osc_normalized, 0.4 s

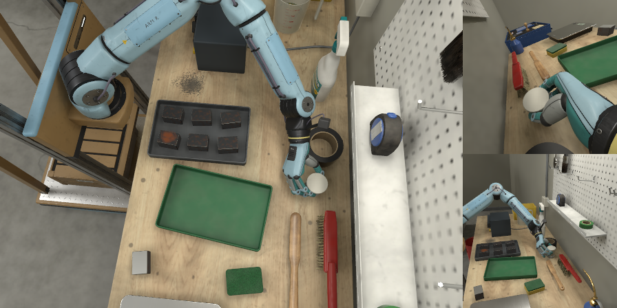R 877 -273 48, 64 -47 -60, -58 -81 1, 37, tips 15 15 124, 21 66 126, 4 68 125, -13 63 122, -28 88 110. Camera 665 -524 962, -3 34 -94, 100 9 0

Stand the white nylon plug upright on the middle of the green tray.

[-0.080, -0.022, 0.276, 0.001, -0.010, -0.014, 0.53, 0.000, 0.000, 0.000, 0.000, 0.000, 0.000, 0.000, 0.000, 0.000, 0.000, 0.000, 0.000, -0.002, 0.013, -0.003]
